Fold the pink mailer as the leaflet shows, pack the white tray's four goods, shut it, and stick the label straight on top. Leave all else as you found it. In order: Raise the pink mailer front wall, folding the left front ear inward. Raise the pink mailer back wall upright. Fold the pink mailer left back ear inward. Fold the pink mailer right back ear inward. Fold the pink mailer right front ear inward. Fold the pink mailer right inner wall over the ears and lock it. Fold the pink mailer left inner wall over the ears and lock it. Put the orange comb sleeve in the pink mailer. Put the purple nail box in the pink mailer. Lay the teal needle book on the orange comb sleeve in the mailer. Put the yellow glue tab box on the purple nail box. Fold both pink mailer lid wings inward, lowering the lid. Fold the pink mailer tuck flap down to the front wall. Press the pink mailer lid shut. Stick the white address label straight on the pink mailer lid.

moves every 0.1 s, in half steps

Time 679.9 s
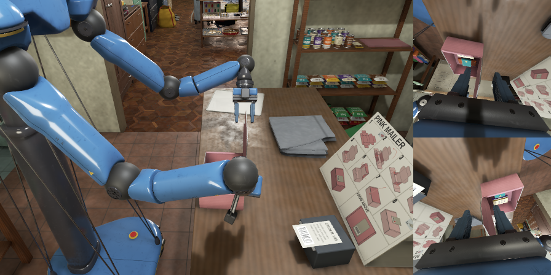C534 R524649403511579560402500518050e443627390 L534648495496578438600499492050e459622523

R520492519501476493500
R504496505
hold
hold
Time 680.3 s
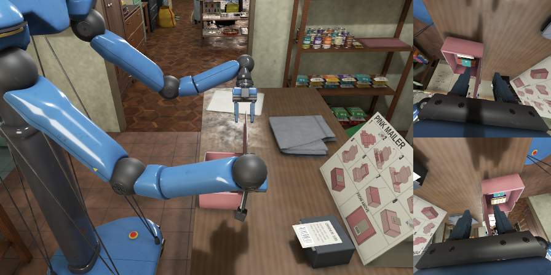C534 R526648405509579561401502511050e447623390 L534648495497579438600499493050e459622523

hold
hold
R501500522 L497500479501500502500
R504500542499498503500 L496500458
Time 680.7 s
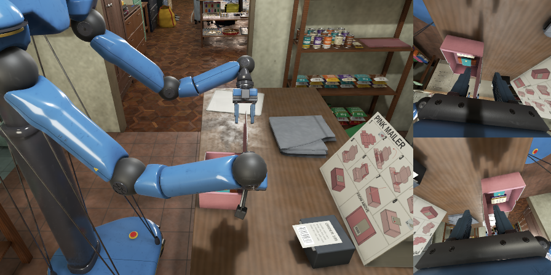C534 R526648408508579561401502511050e447624391 L533648492496579438600499493050e459622522

R504500551500496504500 L494500448501500502500
R504500551501496502500 L495500447
R503500545501498502500 L496500453
R502498534501498502460 L494498463501500502460
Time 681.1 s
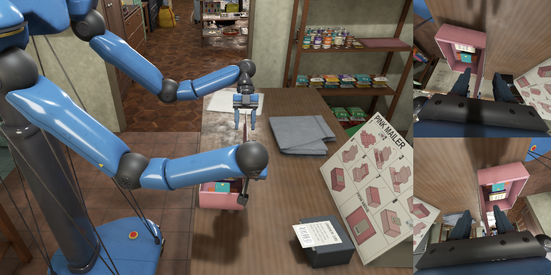C534 R527648418505579561400500508050e448624396 L533648481495579439600500493050e458623517

R500498520501498502460 L497498479501502502460
R499500507500500500460 L499498494500500500460
R500500500500500500500 L500500500500500500460
R500498500500500500460 L498500501500500500471
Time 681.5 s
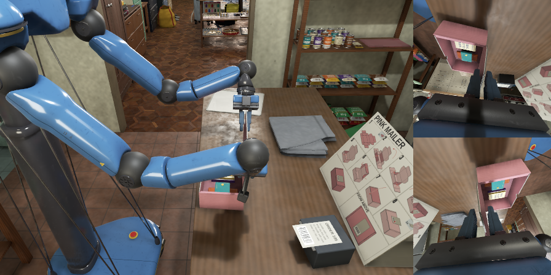C534 R527648420504579561400499508020e448623397 L532648480494579439600501492010e458623515

R500498500500500500473
hold
hold
R497500499500502500500 L500500500500498500500
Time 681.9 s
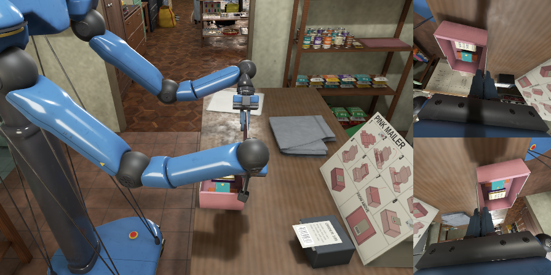C534 R527648420504579561400499508006e449623397 L532648480495579439600501492007e458623515

R496500500500518500500 L498500501500482500500
R494500501500536500500 L494500501500464500500
R490500502500552500500 L489500501500450500500
R490500502500562500500 L488500499500440500500
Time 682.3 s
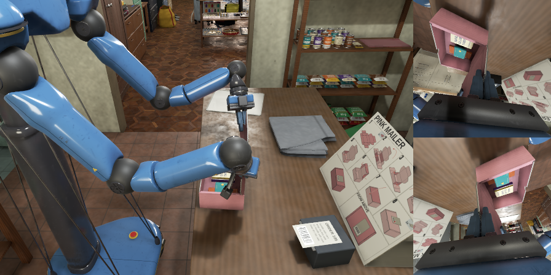C534 R526648420523579557407500538006e441630398 L531648480513579440598500522007e451629515

R491500504498568501500 L489500496500432500500
R492500506498572501500 L491500495500428500500
R491502509498576501500 L490500493500426500500
R492502510500578500500 L490500492500424500500
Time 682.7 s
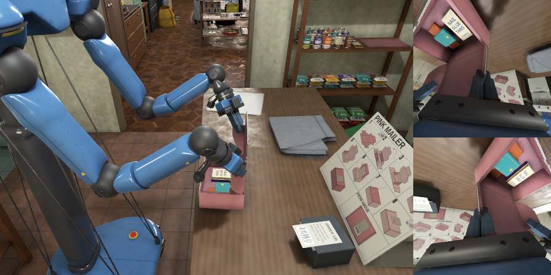C534 R524648421550579535442500582006e426640404 L529648478543579457571500571006e435639512

R494502511500576500500 L491500491499426498500
R494502511501572497500 L491502491498428496500
R488504512502568490500 L487504491496432491500
R482506513502562481500 L481506493493438481500
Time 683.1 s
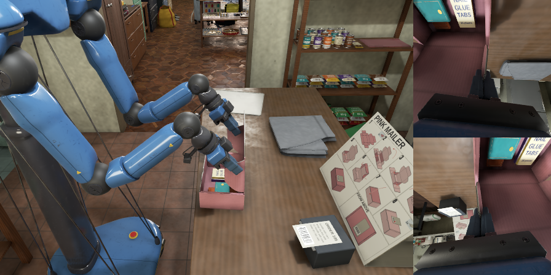C534 R521648424566575503494501600006e416644411 L526648476564575485524499597006e424643507

R475510512503554472500 L473508495492448473500
R469512510504544465500 L468512497489458466500
R468518506500524458500 L465518501490476458500
R466522502497508455500 L467522504493492455500
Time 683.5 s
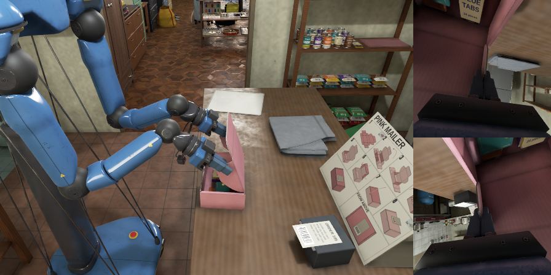C534 R515651426584552485520497598006e398648412 L519651476585552499499503600006e406648510

R465526501496500453500 L466526507494500454500
R467528500496500453500 L468528506496500453500
R471530500496500458500 L474528505496500458500
R478528501499500463500 L480526505494500463500
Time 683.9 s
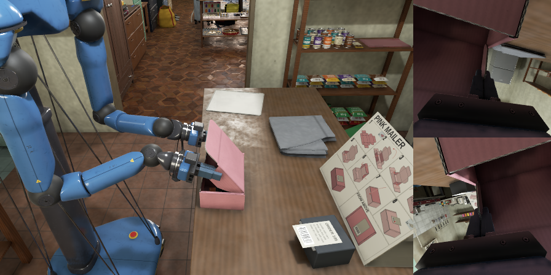C534 R508656426597521484518494598006e379648405 L512657477598521498501506600006e388648519

R483528501498500468500 L482526504496498467500
R487528500497500470500 L486526504497498469500
R487526500499500474500 L487524501496500473500
R491520500500500480500 L492518502496500482500
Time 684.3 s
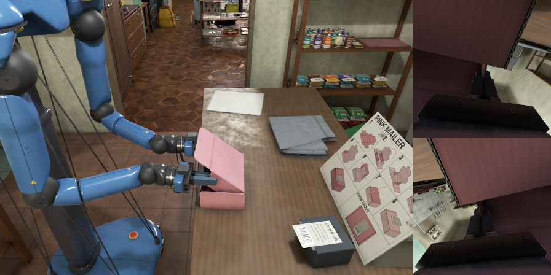C534 R504661427599498484515492598006e375648403 L509662477600498497503508600006e385648522

R496512500499500489500 L496510500498500490500
L500504500
hold
hold
L503500501500500500524
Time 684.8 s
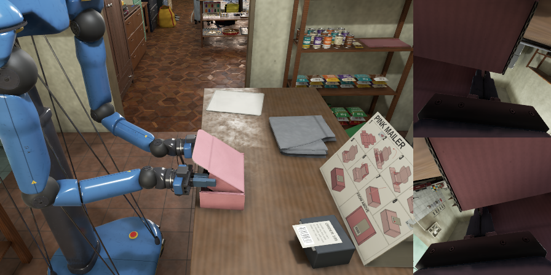C534 R504662427599495485515492599006e375648403 L509662477600495497503508600006e385648522

hold
hold
L500500500
hold
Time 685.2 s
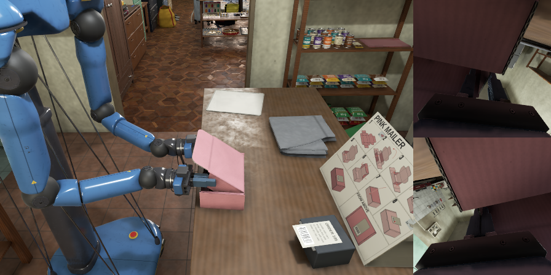C534 R504662427599494485515492599006e375648403 L509662477600495497503508600030e385648522

hold
L487500501
L457502507
L439502517
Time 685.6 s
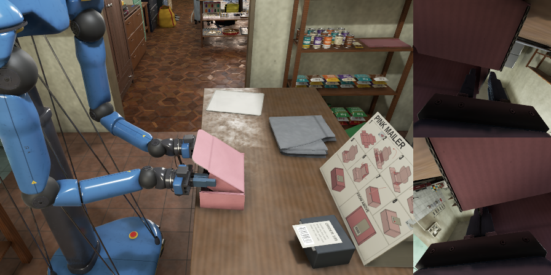C534 R504662427599495485515492599006e375648403 L505663478600495497503508600030e382647524

L447500538
R502502499502502504500 L467496553496496502500
R505496497502502508500 L490492555489486505500
R505494497501500511500 L505488553476472511500
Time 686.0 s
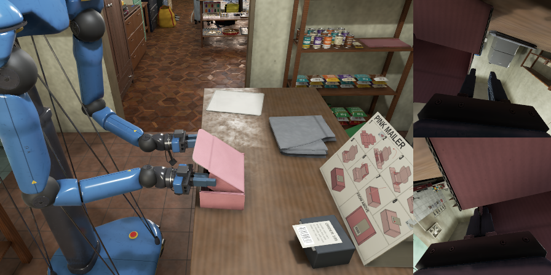C534 R504662427599497484516492598006e376648403 L496662488600497502498512599030e374645530

R504498498501500506500 L509490544463456519500
L505494535453446528500
L503498530445442538500
L500500529436444547500
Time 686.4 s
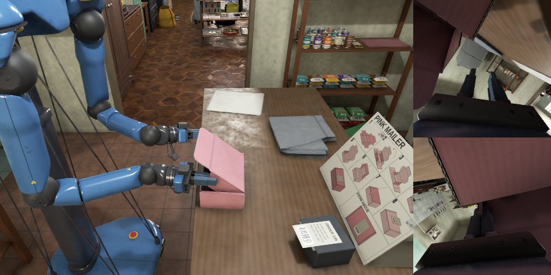C534 R505661427599500484516492598006e375648403 L498660497590523536458540582030e382647526

L498498521430452554500
L497496512427464558500
L496494502422478556500
L496490491418492551526
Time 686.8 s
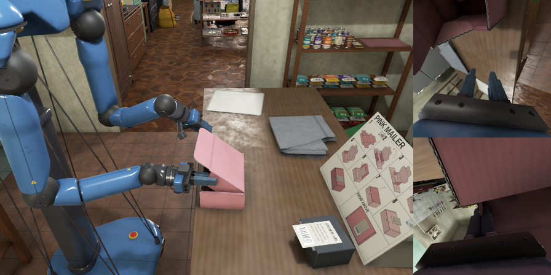C534 R505661427599500484516493598006e375648403 L497660500559575529421548538030e397649514

L496486482420506541500
L498482477422514531500
L497478470424522522500
L496474467424530513500
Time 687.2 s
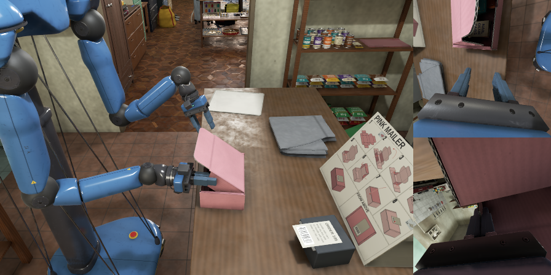C534 R505661427599500484516492598006e375648403 L496656495538589473412543519056e407648515

L494470463424536502500
L495466460422540489500
L493464461423542480500
L493464466430540473500
